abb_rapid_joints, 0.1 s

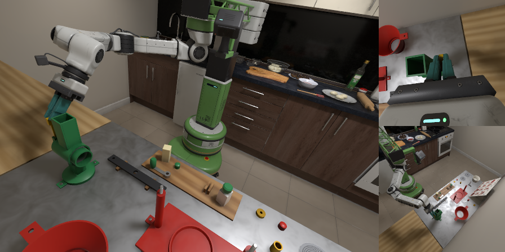R joints 43 90 -79 72 -112 64 29, 1049 -44 214, 65 3 -76, 4 -100 0, 11. Torso joints 382. Base. Camera 1241 504 547, -74 -38 -56, -53 83 14
MoveAbsJ [43.1,89.8,-79.1,71.9,-112.3,63.8,29.0], vmax, fine, tool0;
g_MoveTo 10.7;
Set_torso [381.5];
Set_base [0.0,0.0,0.0];

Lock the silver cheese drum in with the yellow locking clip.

MoveAbsJ [43.1,89.4,-79.3,71.9,-112.7,63.4,29.0], vmax, fine, tool0;
g_MoveTo 0.0;
Set_base [0.0,-0.1,0.0];
